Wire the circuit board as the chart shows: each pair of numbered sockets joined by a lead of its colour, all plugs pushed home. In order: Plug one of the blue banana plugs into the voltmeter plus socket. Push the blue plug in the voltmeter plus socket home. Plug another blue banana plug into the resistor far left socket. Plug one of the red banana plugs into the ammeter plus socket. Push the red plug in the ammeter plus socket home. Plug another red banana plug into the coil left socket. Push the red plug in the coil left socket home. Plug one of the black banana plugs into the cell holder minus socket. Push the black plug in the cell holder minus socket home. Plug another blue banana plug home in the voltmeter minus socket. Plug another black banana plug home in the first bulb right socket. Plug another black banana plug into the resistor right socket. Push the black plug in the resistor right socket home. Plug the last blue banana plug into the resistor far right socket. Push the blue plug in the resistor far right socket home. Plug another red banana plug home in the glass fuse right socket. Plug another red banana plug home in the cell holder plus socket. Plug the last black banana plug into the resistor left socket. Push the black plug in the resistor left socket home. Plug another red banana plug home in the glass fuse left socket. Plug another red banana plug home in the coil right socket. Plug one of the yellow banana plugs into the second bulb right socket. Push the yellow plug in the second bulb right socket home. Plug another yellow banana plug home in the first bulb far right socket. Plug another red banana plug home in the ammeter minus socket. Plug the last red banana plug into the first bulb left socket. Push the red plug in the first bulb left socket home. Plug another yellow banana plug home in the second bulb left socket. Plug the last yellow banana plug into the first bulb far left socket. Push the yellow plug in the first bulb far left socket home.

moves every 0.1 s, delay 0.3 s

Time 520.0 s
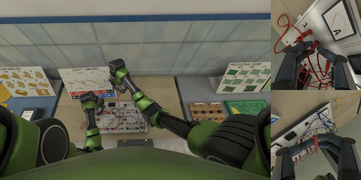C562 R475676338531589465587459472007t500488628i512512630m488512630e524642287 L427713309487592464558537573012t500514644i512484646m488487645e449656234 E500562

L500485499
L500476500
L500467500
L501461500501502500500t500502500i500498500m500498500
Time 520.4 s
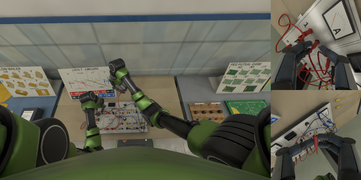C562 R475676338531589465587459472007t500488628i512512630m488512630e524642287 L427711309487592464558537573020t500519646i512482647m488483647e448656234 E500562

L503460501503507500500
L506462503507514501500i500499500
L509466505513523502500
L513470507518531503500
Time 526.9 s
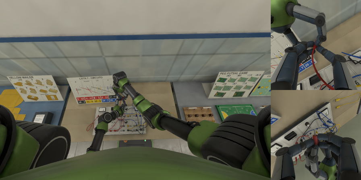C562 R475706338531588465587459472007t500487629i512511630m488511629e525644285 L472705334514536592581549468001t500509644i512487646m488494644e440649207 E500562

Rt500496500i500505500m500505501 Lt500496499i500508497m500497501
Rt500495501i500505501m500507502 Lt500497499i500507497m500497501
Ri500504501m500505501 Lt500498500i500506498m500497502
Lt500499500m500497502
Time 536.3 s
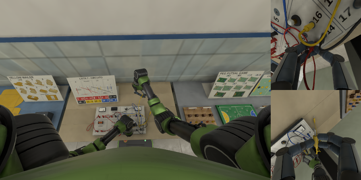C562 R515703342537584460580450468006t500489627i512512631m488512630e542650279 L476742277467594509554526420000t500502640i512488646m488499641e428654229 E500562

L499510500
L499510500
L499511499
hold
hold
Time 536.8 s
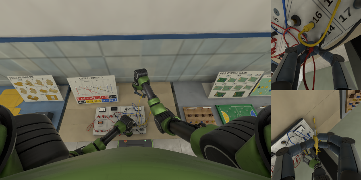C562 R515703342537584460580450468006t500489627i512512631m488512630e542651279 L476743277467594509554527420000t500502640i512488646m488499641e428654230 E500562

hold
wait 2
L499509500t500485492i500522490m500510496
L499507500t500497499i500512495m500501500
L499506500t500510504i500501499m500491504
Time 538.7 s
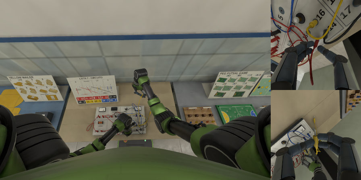C562 R515703342537584460580450468006t500489627i512512631m488512630e542650279 L474738277469595506555523419008t500512644i512488646m488486646e428654227 E500562

Lt500495500m500505500
Lt500495500m500505500
L500503499t500495497i500504499m500504498
L500504499t500486491i500512495m500510494
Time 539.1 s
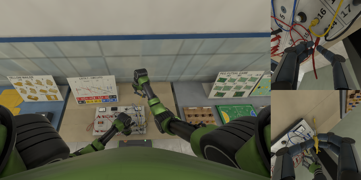C562 R515703342537584460580450468006t500489627i512512631m488512631e542650279 L474737277469595505555522419003t500509645i512486646m488491647e428654226 E500562

Lt500476484i500522490m500519489
L501504500t500477485m500519490
Lt500482490i500517494m500513494
Lt500479488i500519492m500514493
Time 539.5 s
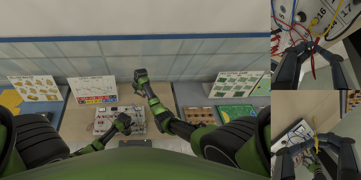C562 R515703342537584460580450468006t500489627i512512631m488512631e542650279 L474737277469595505555522419000t500504644i512489645m488496645e428654226 E500562

Lt500477486i500521491m500516491
Lt500476484i500522490m500517490
hold
hold
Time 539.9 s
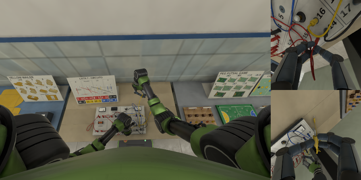C562 R515703342537584460580450468006t500489627i512512631m488512631e542650279 L474737277469595505555522419000t500503643i512489646m488500644e428654227 E500562

L500503500
L500503499
hold
L500503498
L500504498
L500506499
L500508499
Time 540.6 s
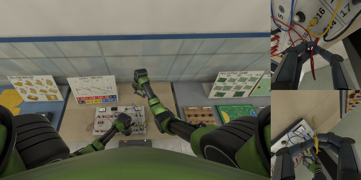C562 R515703342537584460580450468006t500489627i512512631m488512631e542650279 L474737277469595505555522419000t500503643i512489646m488500644e428654227 E500562

L500510500
L500511500
L500512500
Ri500496498m500495497 L500512501
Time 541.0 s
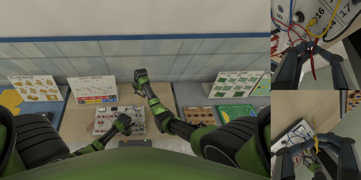C562 R515703342537584460580450468006t500489627i512512631m488512631e542650279 L474738277469595505555522419000t500502643i512489646m488500644e428654227 E500562

L499512501
hold
hold
L498511500
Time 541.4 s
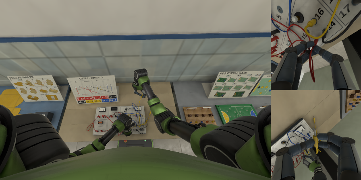C562 R515703342537584460580450468006t500489627i512512631m488512631e542650280 L474739277469595506555523420000t500501642i512488646m488500644e428654228 E500562

L498511499
L499511499
hold
L500511500
L500511501
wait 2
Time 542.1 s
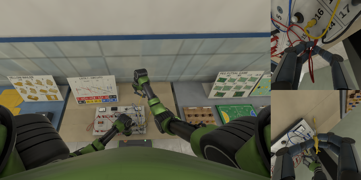C562 R515703342537584460580450468006t500489627i512512631m488512631e542651279 L475739277469595506555523420000t500501641i512487645m488500644e428654228 E500562

hold
L499510501t500482489i500522491m500513492
L499508501t500495497i500512496m500501498
R500500500500501500500 L499506501t500511503i500500501m500487502
R499499500 L499504501t500517504i500495502m500483503
R495495500 L499502500t500519505i500494502
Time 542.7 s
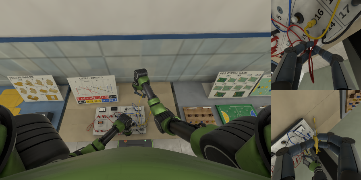C562 R515703342537584460580450468006t500489627i512512631m488512631e542651280 L475739277469595506555523420000t500501641i512487645m488500644e428654228 E500562

R491491500501501500500 Lt500515503i500495501
R485484500501502499500 L500498499t500504500i500498500
R482480500502503499500 L500498499t500499500m500499500
R479477500502503499500 L500495499i500501500
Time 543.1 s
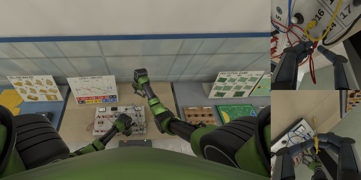C562 R514703342536584460580450468006t500489627i512512631m488512631e541650279 L474740277469595506555523419014t500516645i512484647m488486646e428654227 E500562

R478476500502504499500 L500490499t500498500
R478475500501504499500 L500480499
R479476500501504499500 L500471499
R481479500501503500500 L500464500501499499500
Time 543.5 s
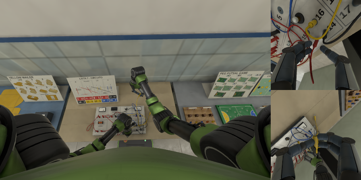C562 R509697342536584460579450465006t500489627i512512631m488512631e539650280 L475738277469595506555522419020t500519646i512482647m488483647e428654227 E500562

R485484499501503500500 L500460503502498497500t500502500i500498500m500498500
R490490499 L499456508506496491500
L498453515511493485500
R498498500 L498450525518490478500
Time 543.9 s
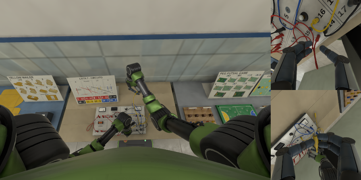C562 R503690342535585460577449461006t500489627i512512631m488512631e536648283 L474732277470595506555522419019t500519646i512482647m488483647e426653225 E500562

L498447534524489474500
L500445542530489473500
L502444548533491474500
L506446552535495477500
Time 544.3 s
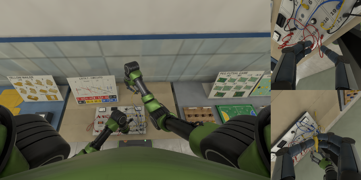C562 R499686342535585460576450459006t500489627i512512631m488512631e535647283 L474715281483598514563521426023t500521646i512481647m488481647e424650216 E500562

L510448555536498481500
L516453556537502484500
L522457557537505487500
L527465557535507489500
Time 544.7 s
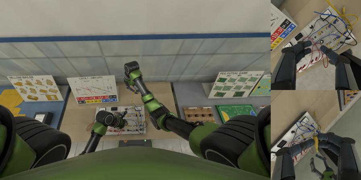C562 R499686342534585460576450459006t500489627i512512631m488512631e535647284 L476697297508589545577523440023t500521646i512481647m488481647e429644201 E500562

L530474555532508491500
L528489546526507493500
L523502536519505495500
L516513522511503497500
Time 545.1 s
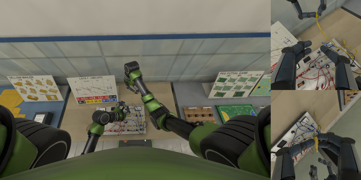C562 R499686342534585460576450459006t500489627i512512631m488512631e535647284 L482681316523562575579532448023t500521646i512481647m488481647e432644200 E500562

L509517512506502499500
L505514504
L502509501
hold
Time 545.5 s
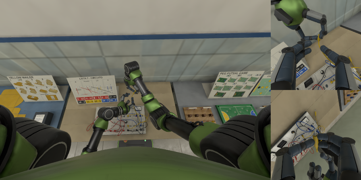C562 R499686342534585460576450459006t500489627i512512631m488512631e535647284 L490679330532541586579539452023t500521646i512481647m488481647e433648208 E500562

hold
hold
hold
hold
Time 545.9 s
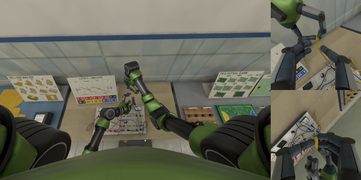C562 R499686342534585460576450459006t500489627i512512631m488512631e535647284 L491682331533539586578540452023t500521646i512481647m488481647e433649209 E500562

hold
R501501498
hold
hold
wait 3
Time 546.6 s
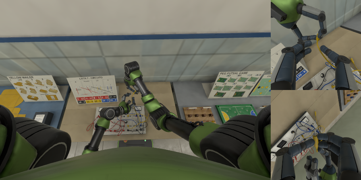C562 R499686342534585460576450459006t500489627i512512631m488512631e535647283 L491682331533539586578540452023t500521646i512481647m488481647e433649209 E500562

L503502502501500499500
L505504506501499499500
Ri500497499m500494497 L509506511502499498500
L512507515502498498500t500495500i500505500m500505500
L512506515t500494500i500506500
L511505513502499499500t500494500i500506500m500505500
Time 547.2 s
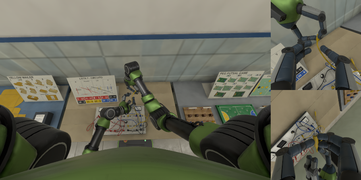C562 R500686342534585460576450459006t500489627i512512631m488512631e535647283 L492683332533538586578540453023t500521646i512481647m488481647e433649210 E500562

L507503509i500503500
L504503505t500492497i500507498m500506498
Lt500498500i500503500m500503500
R500500499 Lt500494497i500506498m500505498
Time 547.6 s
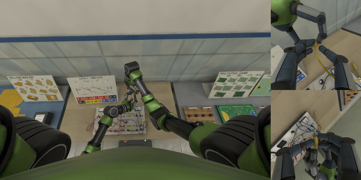C562 R500686342534585460576450459006t500489627i512512631m488511631e535647283 L495684337532536588580540455013t500515646i512486647m488485647e433651215 E500562

Lt500489495i500510496m500507497
Rt500503499m500496498 Lt500488495m500507497
Rt500501499i500499499m500499499 L501501500t500490496i500510496
Rt500499500i500501500m500501500
